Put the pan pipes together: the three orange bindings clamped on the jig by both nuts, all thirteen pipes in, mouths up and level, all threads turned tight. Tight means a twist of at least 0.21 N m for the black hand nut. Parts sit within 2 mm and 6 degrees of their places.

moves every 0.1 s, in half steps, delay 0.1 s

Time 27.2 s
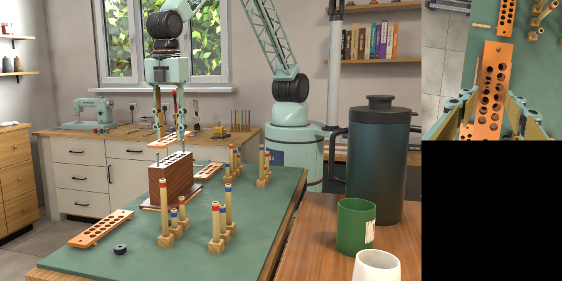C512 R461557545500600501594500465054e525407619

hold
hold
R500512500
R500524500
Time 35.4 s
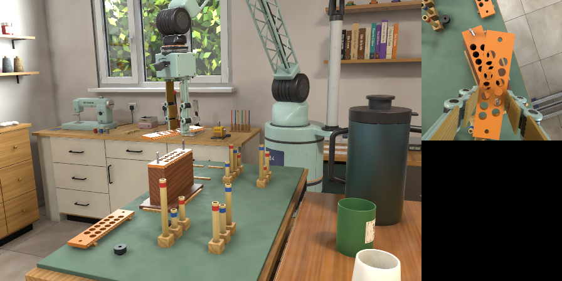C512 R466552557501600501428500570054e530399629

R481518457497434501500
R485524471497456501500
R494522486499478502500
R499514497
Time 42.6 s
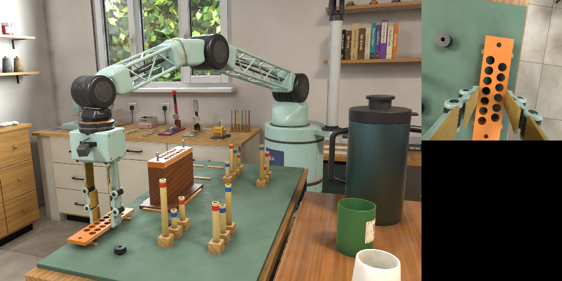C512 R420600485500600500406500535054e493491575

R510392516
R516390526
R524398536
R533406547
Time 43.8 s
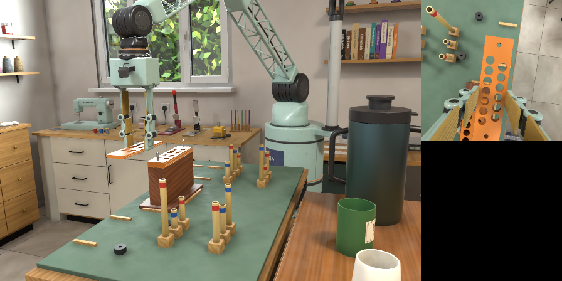C512 R442556517499600498406499535054e513426603

R564484592
R562486591
R557498584
R548512570
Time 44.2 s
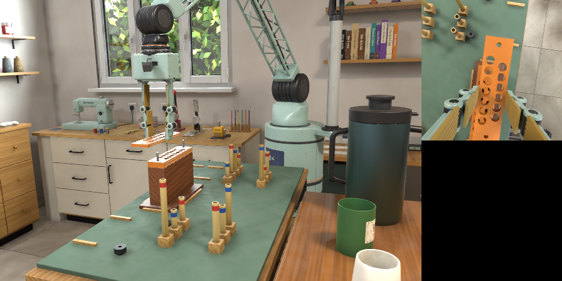C512 R455553536499600498406499535054e522410616

R529522545
R514524522
R504518506
hold
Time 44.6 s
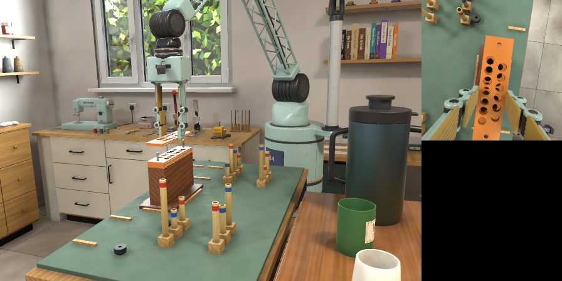C512 R462556547500600499406500535054e526405621

hold
hold
R498512499
R498524499
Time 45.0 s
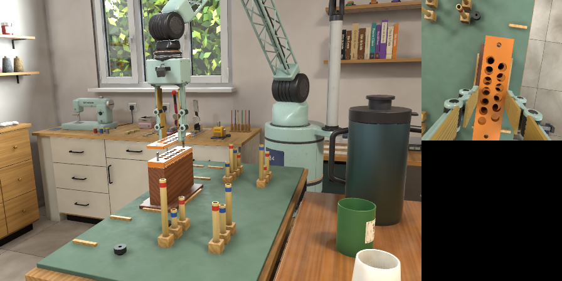C512 R462557547500600500406500535054e525406621

R498536499
R500538500
R500536500497500501500
R500530500
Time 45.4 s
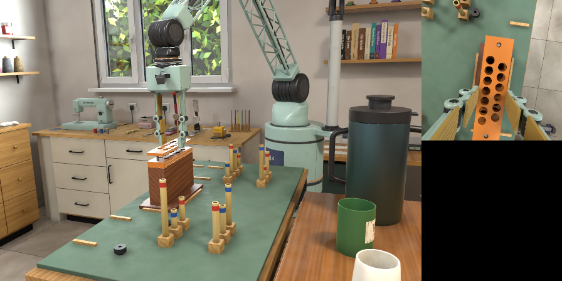C512 R461563547501600500406500535054e523408618

R500518500
hold
hold
hold
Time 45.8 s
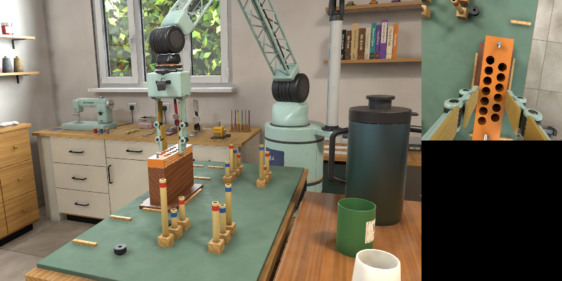C512 R462567547500600499406501535054e522410617

R500502500500500500511
hold
hold
hold
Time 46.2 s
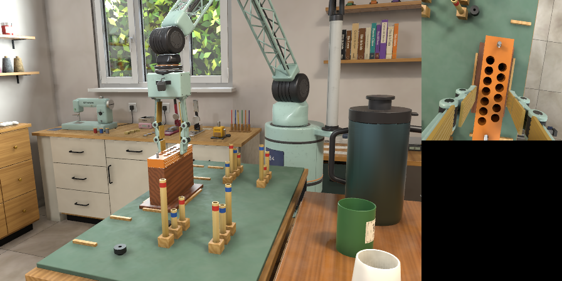C512 R462568547500600499406501535065e522410617

R500496500
R500482500
R499464497500498500500
R494446479499484502500
R488442456499468502478
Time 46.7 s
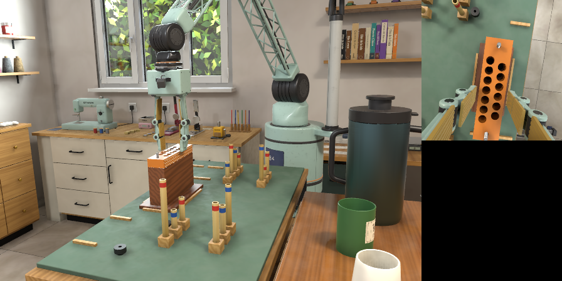C512 R462564547500600499406501535066e523408618

R483458429500448504500
R478482409500432504500
R477504397499424506500
R475516396498424508500
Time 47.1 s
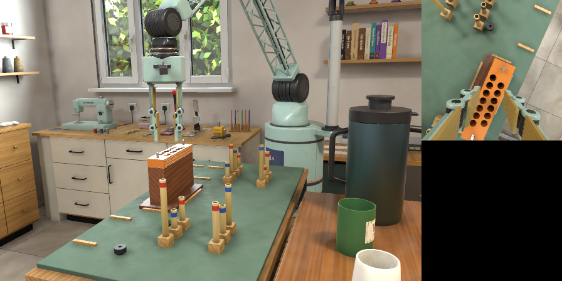C512 R458555534498600498400498502044e524411614

R477520397498424508500
R475520396497422510500
R474522398497422510500
R475522396497424510500
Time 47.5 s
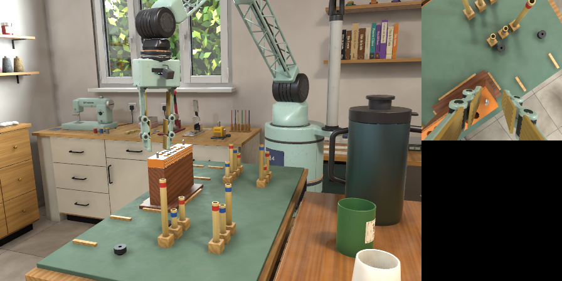C512 R453558513496600498414495449044e520423601

R476524395497424510500
R475524396497424510500
R476524399498424513500
R477526397498424513500
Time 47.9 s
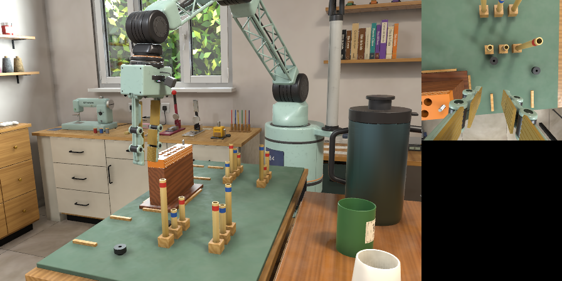C512 R448562493493600496453493412043e517438588

R475532396500424513500
R474540398500424513500
R476552399500428513500
R478562404500432513500
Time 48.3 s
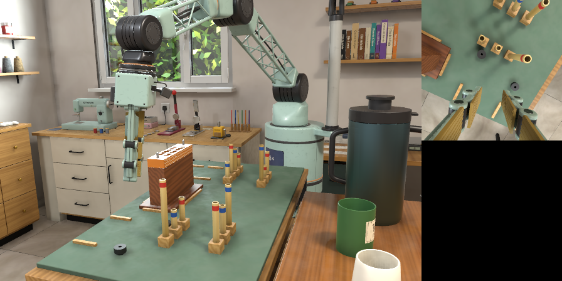C512 R443568473489599494506494400043e514459575

R479576416501440512500
R483588429501450512500
R487590449500466509500
R492582467496480507500
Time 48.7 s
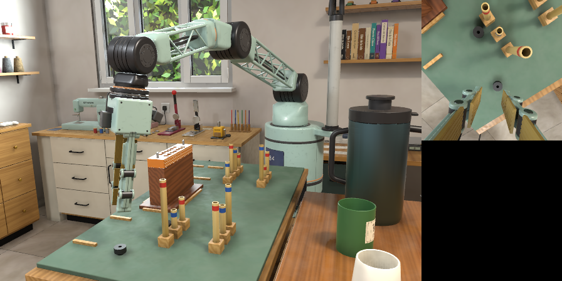C512 R439582456487599492547499412043e511487564

R495562484496490505500
R499538493
R500516496
hold
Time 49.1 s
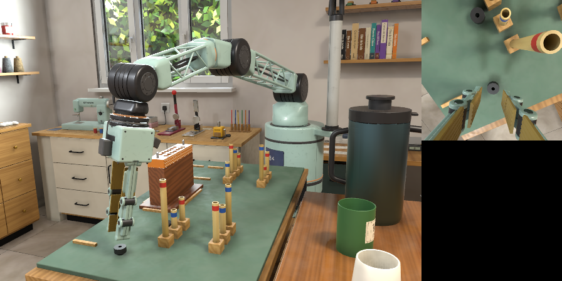C512 R438595452485598490556500417043e511497561

hold
R500512500500498500500
R500524500
R501540498
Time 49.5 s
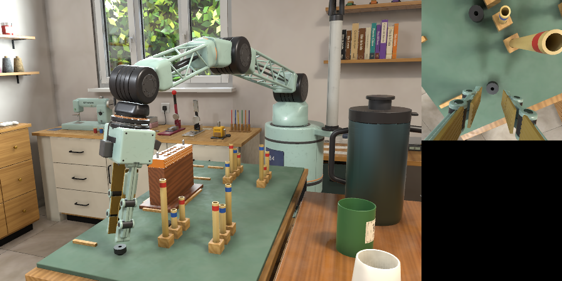C512 R438596452484598489556500417043e511496561

R501542498
R500534500
R500522500
R500508500
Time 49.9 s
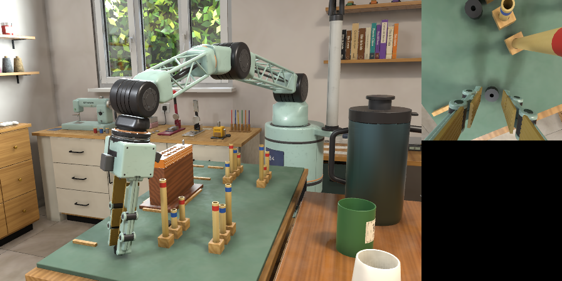C512 R438604451485598490557500417043e510500560

hold
hold
R500500500500500500474
hold
